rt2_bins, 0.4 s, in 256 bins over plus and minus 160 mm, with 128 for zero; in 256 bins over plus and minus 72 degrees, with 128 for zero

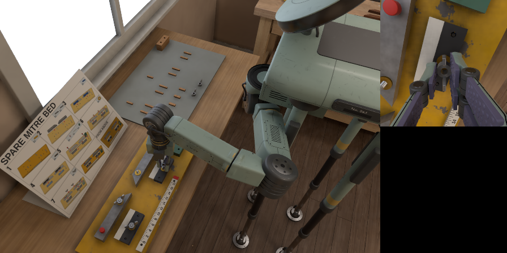R 466 322 73, 1 0 -100, -95 -30 -1, 15. Base. Camera 160 802 1007, 24 -57 -79, -92 -40 1

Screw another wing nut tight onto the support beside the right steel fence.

0 128 128 120 128 128 128 255 128 128 128
